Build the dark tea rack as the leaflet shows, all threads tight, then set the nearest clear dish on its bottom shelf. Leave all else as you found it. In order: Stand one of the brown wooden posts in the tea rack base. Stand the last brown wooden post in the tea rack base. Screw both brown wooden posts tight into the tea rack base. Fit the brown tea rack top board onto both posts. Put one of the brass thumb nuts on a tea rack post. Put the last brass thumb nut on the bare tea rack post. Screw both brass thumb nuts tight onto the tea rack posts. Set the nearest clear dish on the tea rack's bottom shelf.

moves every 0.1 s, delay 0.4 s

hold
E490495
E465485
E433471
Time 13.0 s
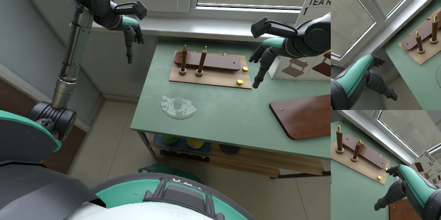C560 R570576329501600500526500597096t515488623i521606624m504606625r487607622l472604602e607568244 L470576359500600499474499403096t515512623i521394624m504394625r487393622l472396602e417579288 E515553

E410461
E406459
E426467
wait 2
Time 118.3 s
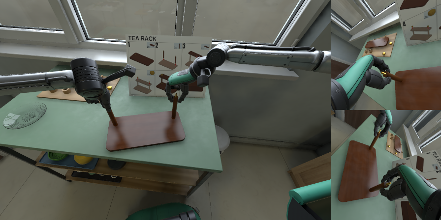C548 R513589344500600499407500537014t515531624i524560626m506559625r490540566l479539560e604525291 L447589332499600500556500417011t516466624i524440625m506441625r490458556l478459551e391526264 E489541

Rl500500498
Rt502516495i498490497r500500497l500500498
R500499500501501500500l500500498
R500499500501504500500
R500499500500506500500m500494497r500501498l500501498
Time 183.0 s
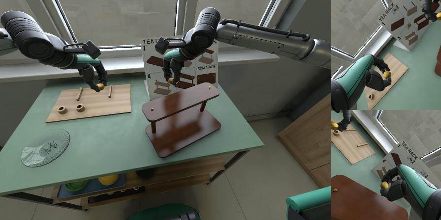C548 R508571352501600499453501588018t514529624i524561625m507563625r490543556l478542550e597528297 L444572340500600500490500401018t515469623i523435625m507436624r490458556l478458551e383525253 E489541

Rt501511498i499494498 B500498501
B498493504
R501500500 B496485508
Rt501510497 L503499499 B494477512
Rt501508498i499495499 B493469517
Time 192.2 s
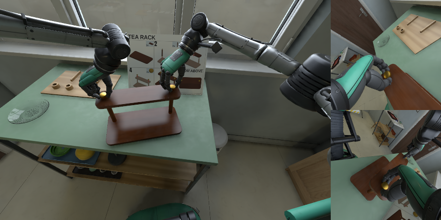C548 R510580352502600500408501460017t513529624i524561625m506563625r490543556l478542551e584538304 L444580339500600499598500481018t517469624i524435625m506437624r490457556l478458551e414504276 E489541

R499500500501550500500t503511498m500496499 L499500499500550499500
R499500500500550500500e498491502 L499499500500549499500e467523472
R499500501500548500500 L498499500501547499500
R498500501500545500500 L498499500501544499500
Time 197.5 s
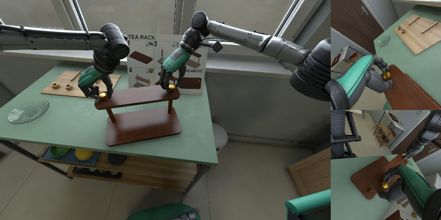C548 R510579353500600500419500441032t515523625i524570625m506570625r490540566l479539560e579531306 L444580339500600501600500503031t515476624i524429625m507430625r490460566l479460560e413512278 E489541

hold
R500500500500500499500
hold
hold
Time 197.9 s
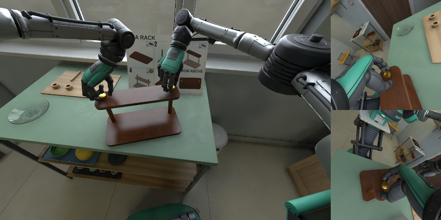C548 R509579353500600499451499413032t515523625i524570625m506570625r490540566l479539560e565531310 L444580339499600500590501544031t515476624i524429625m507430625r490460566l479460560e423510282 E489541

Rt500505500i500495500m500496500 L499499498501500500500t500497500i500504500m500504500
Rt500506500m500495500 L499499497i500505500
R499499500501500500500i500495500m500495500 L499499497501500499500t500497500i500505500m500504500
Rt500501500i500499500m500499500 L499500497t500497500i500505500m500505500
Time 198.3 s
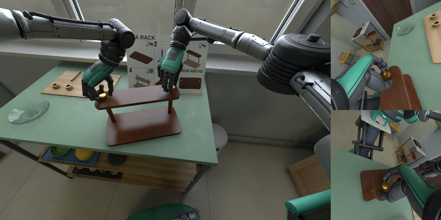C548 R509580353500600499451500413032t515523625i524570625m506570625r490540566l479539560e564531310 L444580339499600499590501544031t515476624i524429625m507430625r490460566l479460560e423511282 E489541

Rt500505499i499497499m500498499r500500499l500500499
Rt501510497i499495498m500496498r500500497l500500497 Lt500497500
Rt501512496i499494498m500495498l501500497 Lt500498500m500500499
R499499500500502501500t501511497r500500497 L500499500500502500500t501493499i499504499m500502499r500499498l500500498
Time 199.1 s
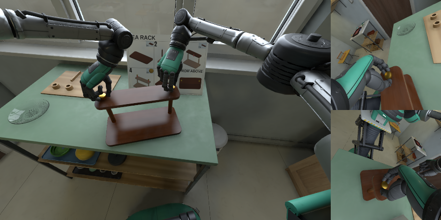C548 R509580353501600500451501413019t515531624i524565625m506565625r490540564l479539557e565531310 L444580338500600501590500544021t515472624i524436626m506437625r490460566l479460560e421510281 E489541

R502499499500554501500t501512496l500501498 L501498499500554501500t500488497r500500497l501499498e470484477
R501499500500555501500r500501497l500501498 L501498499501554500500r500500497l501499498
R501499500501554501500l500501498e542488476 L501498499501553500500e465491471
R501498500501553501500 L500498500500552500500r500500497l500500498
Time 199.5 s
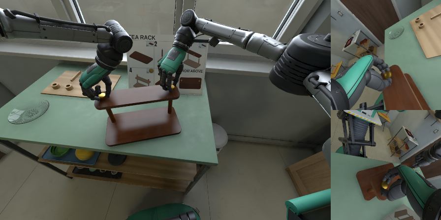C548 R509580353501600500428501430018t515531624i524564625m507564625r490540561l479539555e574530308 L444580338500600500599500517018t516470624i524436625m506439624r490460563l479460557e418507279 E489541

R501498499501549501500t502512497r499501499l500501499 L500498500500549501500e466501470
R500498499500546501500 L500498500501546500500r499499498l500500498
R500498499500544501500 L500498500501544500500e471509472
R499499499500544501500m499494498r500502499 L500498500501544500500e471517473
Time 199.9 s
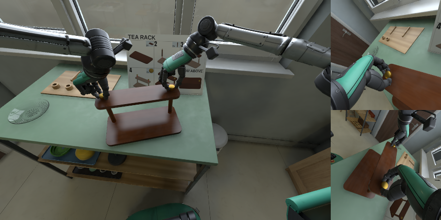C548 R509580353501600500400501499018t514531624i524563625m507564625r490541557l479541552e593528299 L443580338500600500583500445018t516470624i524436625m506439624r491460560l479459554e405502269 E489541

R499499499500544501500e495497503 L500498500501543500500t500489497i498508498r500499499l500499499
R499499499500543500500 L499498500500542500500
R499499499500542500500 L499498500500541500500r500499499
R500498500501542499500 L499498501500541500500t500489497m500504499r500498499
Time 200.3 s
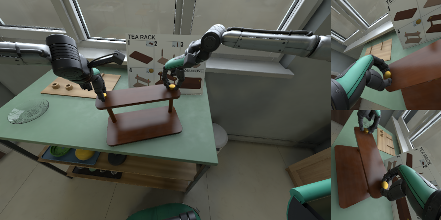C548 R510580352501600500420501560018t514531624i524564625m507565625r490541557l478542551e599521294 L444580338499600500531500405017t515470624i524436625m506439624r490459557l479459552e392504258 E489541

R499499500500541499500e471492516 L499498501501540499500t500490497e491526497
R499499499500541499500 L499498501501540500500i499507498
R499499499500544500500 L498499500500543500500t500491497e498540510
R500499499499550500500e454491517 L499499500499549501500t500491498
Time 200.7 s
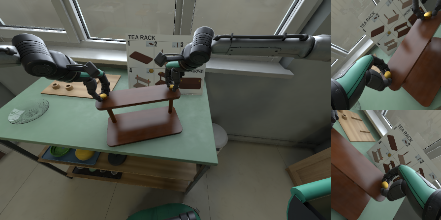C548 R509580352499600500468500595018t514531624i524563625m506564625r490543556l478542551e596520296 L444580338499600500472499404018t515470624i524436625m506439625r490459556l478458551e385510250 E489541

R500499500499554499500 L499500500499553500500
R501499500499556499500e451498513 L500499500500555500500
R501500499499556499500e450493508 L500499500499556500500
R501500498499555499500e449482502 L500499500499556501500t499492498i499507498
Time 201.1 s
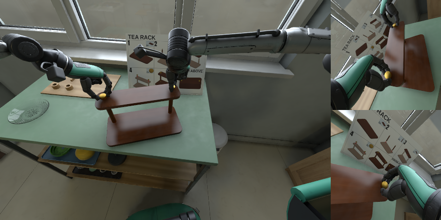C548 R509580352499600501525500597018t514531624i524564625m506564625r490543556l478542551e584517303 L444580338499600501424500435018t515470624i524436626m507439625r490457556l478458551e382521252 E489541

R500499499499549499500e455484499 L501499500499550501500
R501499499500539500500e468491498 L501500499499539501500t499494498i499507498
R501498499500525500500e480495498 L500499499500525501500m499504498
R501498499500512500500 L500498499500512501500
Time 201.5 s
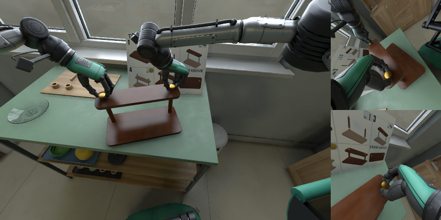C548 R509580353499600500585501553018t515530624i524563625m506564625r490543556l478542551e565515308 L444580338500600501400500504018t516470624i524435626m507438625r490457556l478458551e391529264 E489541

Lt500492498
Lt501490497i499507498m500505498
Lt501488497i499508498
R500498499t501507498i500497499m500498499 Lt501494499i499504499m500503499
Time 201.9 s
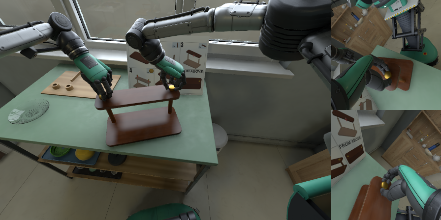C548 R509580353500600501600500500018t515530624i524563625m506564625r490543556l478542551e550510307 L444580339501600501418500557018t515470624i524436626m506438625r490457556l478458551e404530276 E489541

R500498498t499500500i500501500m500500501 Lt500501500i499500500m499500500
R500497498500494500500t500499500m500501500 L500498499500494500500i500499500m500499500e496495498
R500498498500484500500t500499500i500502500m500502500 L499498499500484500500t500502500i500498500m500498500
R500499499500470500500t500498500i500502500m500502499 L499498499500470500500t500502500i500498500m500498500
R501499499500457499500t500498500i500502500m500503500 L499499499500457500500t500503500i500498500m500497500
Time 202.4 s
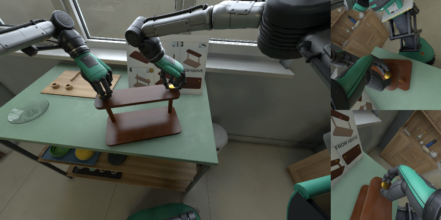C548 R509580352500600500600500496019t515530624i524563625m506564625r490543556l478542551e550510307 L444580338500600501420500559018t515471624i524436626m506438625r490457556l478458551e405529276 E489541

R501499499500449499500t500495500i500504500m500504500r500499504l500499501e533484492 L500499499500449499500t500504500i500496500m500494500r500501504l500501501e462495463
R500499499500446499500t500497500i500504500l501497503 L500499498501445499500l500502505
R501499499500446500500r500498507l501498505e543489488 L501499498501444499500m501496500r500502507l500501504
R501499500500446500500r500500504l500499503 L501499498501445498500m501499500l500501503
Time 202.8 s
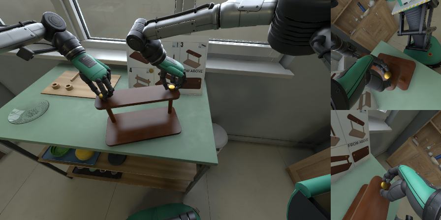C548 R509579352500600500597500525024t515527624i524566625m506566625r490543556l478542551e553508307 L443580339499600500406499534024t514473624i524433626m505435625r490457556l478458551e400529273 E489541

R501499500500448500500r500501503l500500502 L502498499501448498500r499500503l500500502e486478473
R501500500500453500500r500500502l500500502 L502499499501453498500r500500502
R502499501500457500500e537507486 L501499499501456499500r500500502l501500502
R502500501500458500500 L501500498501458499500
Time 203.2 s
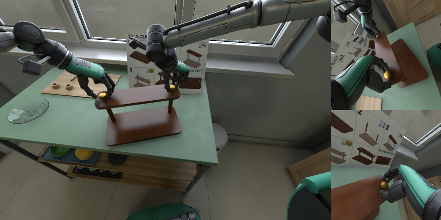C548 R509579352501600500561500580031t514524624i524570625m506570625r490542560l479539554e568502303 L443580338498600500405498469031t514476624i524430626m506430625r490458560l478460555e386526258 E489541

R501500501500458500500r500499501l500500502 L501499499501458500500r500500502l500500502e502498504
R501500501500459501500r500499501 L501499500500458500500r500501501l500500502
R501500501499460501500r500499501 L501500500500458500500
R501500502499460501500r500500501 L501500500500459500500
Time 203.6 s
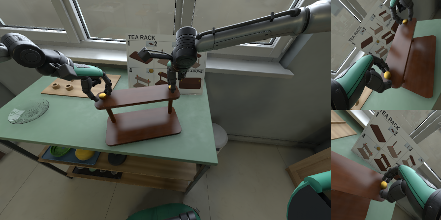C548 R509579352501600500489500599031t514524624i524570625m506570625r490541564l478539557e585504298 L443580338500600500453500412032t514476624i524430626m506430625r490459565l478460557e382518250 E489541

R500500502499459501500r500500501e511527501 L501500500500459500500e519491525
R500500502500459501500 L501500500500459500500
R501501501499458500500e501544509 L501500500500457500500l500501500
R500500500499453500500 L501501500499453500500
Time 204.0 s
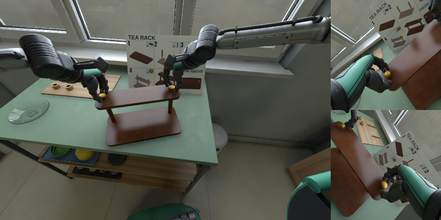C548 R509579352501600500436501577031t514524624i524570625m506570625r490540565l478539559e595509293 L443580338500600500509500400032t514476624i524430626m506430625r490460566l478460559e384517253 E489541

R501502500499449500500 L500501500498448500500e539494535
R499499501499446501500 L500500500499446500500e540495533
R499500500499445500500 L500500499499445500500e540498529
R498500499499444500500 L501501498498445500500e540497525
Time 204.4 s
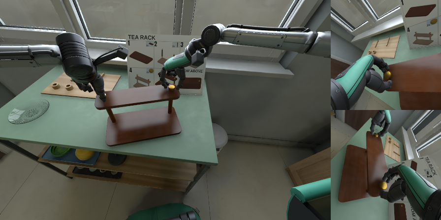C548 R509579352501600501404501528031t514524624i524570625m506570625r490540566l478539559e598521295 L444579338501600502563501422032t514476624i524430626m506430625r490460566l478461560e392514263 E489541

R498501499499446499500 L501500499498447499500e541492520
R498498499500456499500 L501498500499456500500e535489513
R499501498500468499500 L501500499499467500500e525494508
R500499499500482499500 L501499499500482500500
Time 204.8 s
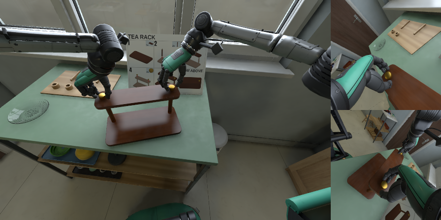C548 R509579353500600501407500464031t514524624i524570625m506570625r490540566l478539559e586529303 L443579338500600502597500477032t514476624i524430626m506430625r490460566l478461560e407512275 E489541

hold
hold
hold
hold
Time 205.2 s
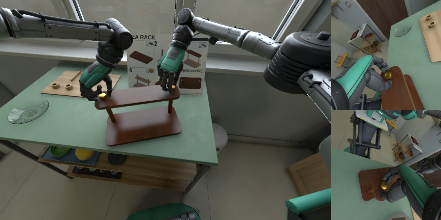C548 R509579353499600501449500414031t514524624i524570625m506570625r490540566l478539559e568530309 L444580338500600501591500542032t514476624i524430626m506430625r490460566l478461560e420509281 E489541

hold
R501500500
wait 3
Rt501505500i500495500m501496500 L500500499499500500500t501496501i500506500m500505500
R500500500
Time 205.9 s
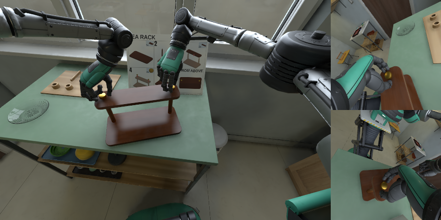C548 R509579353500600500451500413031t514524624i524570625m506570625r490540566l478539559e565529310 L444580338500600501590500544032t514476624i524430626m506430625r490460566l478461560e421509281 E489541

Ri500495500m500496500 Lt501496500i500507500m500505500
R500501500t500504500i500496500m500496500 Li500502500m500501500
Rt500503499m500499500 Lt500493498i499504499m500503499
Rt501509498i499496499m500497499r500500497l501500498 Lt501489497i499506498m500504498r500500497l501499497
Rt501514496i499494498m499495498 Lt500493499i499504499m500502499
R500499500500501500500r500500497l501501497 L499499500500501500500i500504499m500501500r500500497
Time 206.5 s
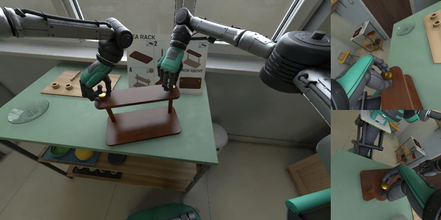C548 R509579353500600500451500413023t515528624i524566625m507566625r490540566l478539559e565530310 L444580338500600500590500544024t515473625i524435626m506434625r490460566l478461560e422509281 E489541

R500499500500510500500i499492498m500493498r500500497 L499499500500510500500t501493499i499505499m500501500r500500497l500500498
R500499500500522500500r500500497l501501498e523497495 L499499499500522500500t501492498i499505498r500500497l500500498
R501499499500537500500r500500497l500500498 L500499499500537500500m500502499r500500497l500499498
R501499499500548500500t502512497r500500497l500500498 L500499499500548500500t501491497r500500497l501499498e477482482
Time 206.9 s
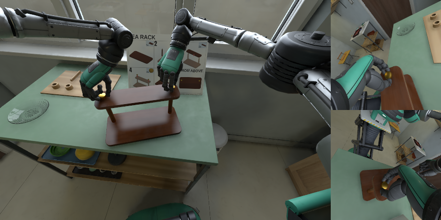C548 R509579353500600500451500413019t515530624i524564625m506565625r490540564l479539558e565530310 L444580338500600500590500544020t515471624i524436626m506437624r490460564l479461557e422509281 E489541

R501499499500554501500 L501499499500554500500t500489497i499506498m500503499l501499498
R501499500501555501500t503512497r500501497l500501498e549492477 L501499499501554500500t500488497i499508498m500504499r500499498l500499498
R501499500501554501500 L500499500501553500500t500487497i499509498l500500498e465493472
R501499500501553501500 L500499500501552500500m499505498r500499498l500499498
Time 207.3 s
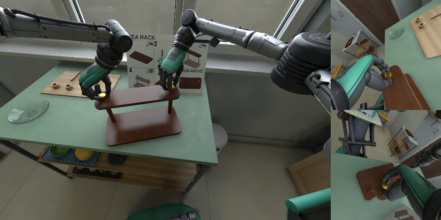C548 R509580353501600500428501430018t514531624i524564626m506564625r490540561l479540555e574529308 L443580338500600500599500517020t515471624i523436625m506437624r490460560l479460555e418507279 E489541

R501499500501550501500t503511497i498493498m499495498r499501499l500501498 L500498500500549500500r499499499e466501470
R500499499501546501500 L500499500500546500500m500504498l500499499
R500499499501544501500i499494498r500501499 L500499500501544500500t500490497r499498499
R500499499500544501500t502511497r500501499 L500499500501544499500t500491497m500503499
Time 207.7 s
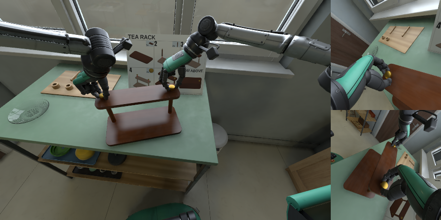C548 R509580353501600500401501489018t514531624i524563625m507564625r490541558l479541553e593526299 L443580338500600500588500453019t516470624i523436625m507437624r490460558l479459553e405502269 E489541

R499499499500544501500e494495503 L500498500501543499500i499508497e475519476
R499499499500543501500 L499498500500542500500t500492498i499507498m500502499
R499499500501542500500 L499499501500541500500t501490498i499508498m500503499
R499499500500541500500t503512497i498493498r500501500 L499498501501541499500t501488497
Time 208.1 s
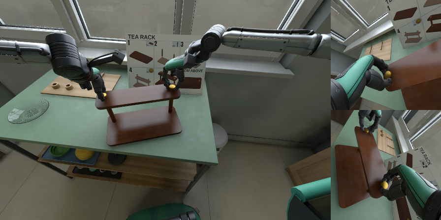C548 R510580352501600500416501554018t515530624i524564626m506564625r490542557l478542551e599520294 L443580338499600499538499408018t515470624i524436626m506438624r490459557l478458551e392504258 E489541

R499499499500541500500e471492516 L499499501501540499500e491526498
R499499500500541500500 L499499501501540500500i499509498m500504499e495535505
R499499500500544499500 L499499501500543500500t501489497e500537512
R499499499499550499500e454492517 L499499500499549500500t500490498i499508498m500503499
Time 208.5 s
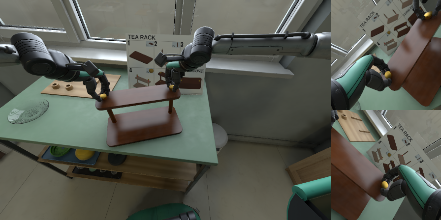C548 R510580352500600500468500595018t515530624i524564625m506564625r490542556l478542551e596518296 L444580338499600499472499404019t515471624i524436626m506438624r490457556l478458551e384511250 E489541

R499499499499554499500 L499499500499554500500t500492498i499507498m500502499
R500499499499555499500e451500513 L500500500499555499500t499494499
R500500499499555499500e451498509 L501500500499555500500t499497499i499506498m500501499r500500501l500501501
R500500499499555499500e450487503 L501500500499555500500t499498499i499506498r500501502l500501502
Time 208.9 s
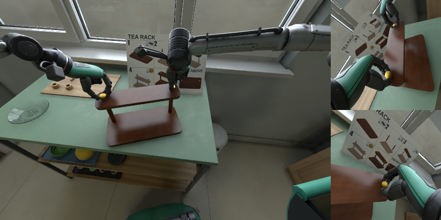C548 R509580352499600500525500597018t515531624i523564625m506564625r490543556l478542551e584516302 L443580338499600500424499435018t515470624i524436626m506438625r490457556l478458551e382523252 E489541

R501499498500550499500t501512496e457488500 L501500500499550500500t500498500m500501500r500501503l501501503
R500498499500540500500e468491498 L500499500499540500500t500497499i499507498m500502500r500501503l501501503
R500499499500525500500 L500499499500525501500t501493498i498509497m500504499r500500501l501500501
R500498499499511500500 L500499499500512501500i498509498m500503499r500499499l500500499
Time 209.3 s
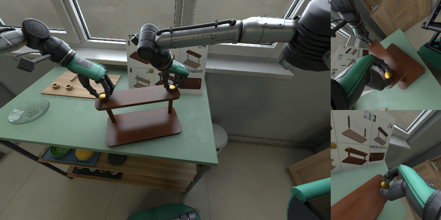C548 R509580352499600500585500553018t516530624i523564625m506563625r490543556l478542551e564515308 L443580339500600500400500504019t515470624i524435626m506437625r490457556l478458551e391529265 E489541

R501499498499503500500t502514496 Lt501495499i499507498m500502499
Lt501493498i499508498m500502499r500499498
Lt501491498m500503499l500499499
Rt501507498i500497499m500498499 L499499499t501495499i499504499m500502499
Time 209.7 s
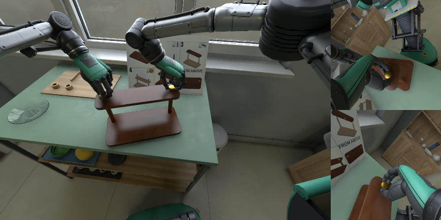C548 R509580352500600501600500499018t515530624i523563625m506563625r490543556l478542551e551511307 L444580339501600500418501557019t514470624i524435626m506438625r490459560l479459554e404530276 E489541

R500497498t501500500i500499500m500499500 L499499499500500501500t500501500i499500500m500500501r500500501l500500501
R500497498500494500500t500499500i500501500m500501500 L499498498500494501500i500499500m500499500l500501501e493495495
R500498499500484500500t500499500i500502500m500502500 L500499498500484501500t500502500i500499500m500498500
R500498499500471500500t500499500i500503500m500503500 L499499498501470500500t500502500i500498500m500498500
R500498499500457499500t500498500i500503500m500503500e525484494 L499499499501456500500t500503500i500497500m500497500e464498470
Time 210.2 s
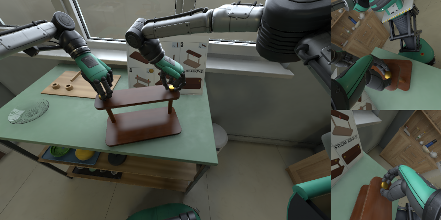C548 R509580352500600500600500496018t514529624i523563625m506563625r490543556l478542551e550511308 L444580339501600500420501560018t514470624i524436626m506438624r490457557l478458552e406530277 E489541

R500499499500449499500t500496500i500505500m500505500r500498503l500499503 L499498498501448500500t501505500i500495500m500495500r500501503l501500502
R501499499500446499500r500497504e539486490 L501498498501445499500t501503500i500496499m500495500r500502503e464492459
R501500499500446500500t500498500m501503500r500498507l501498506 L502499498501445498500i500498499r500500503
R501500500500447500500l500499504e545495487 L502499499501445498500r500500502l500500502
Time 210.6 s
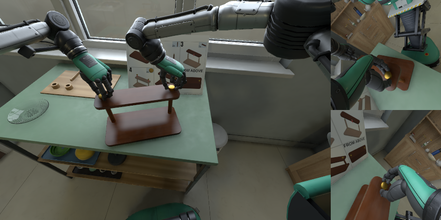C548 R509579352500600500599500511022t515527624i524564625m505564625r490543556l478542551e554509307 L444580338499600500412499548022t514472624i524434626m506436625r490457559l478459553e400529273 E489541

R501500500500449500500r500500504l500500503 L502499499501448498500r500500502
R501499500500453500500r500500502l500500502 L502498499501452498500r500500502e491481480
R502499500500456500500r500500502 L502499498501455499500r500500502l500500502
R502499501500457500500r500500502 L502499499501456499500
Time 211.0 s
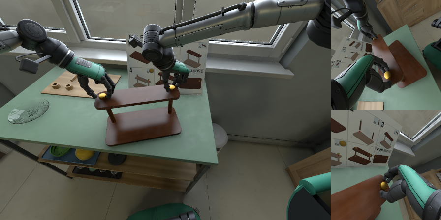C548 R509579352500600500561500579031t515523624i524570625m506570625r490540560l478540554e569504304 L443580338498600500405498470032t515476624i524429625m506430625r490459562l478459555e386526258 E489541

R502501501500457500500l500500501e531511486 L501500499501456500500e502495503
R501501501499457501500 L501499500501457500500r500501501l501501501
R501500502499458501500 L501499500501458500500
R500499502500460501500l501499501 L501499500501459500500r500501501
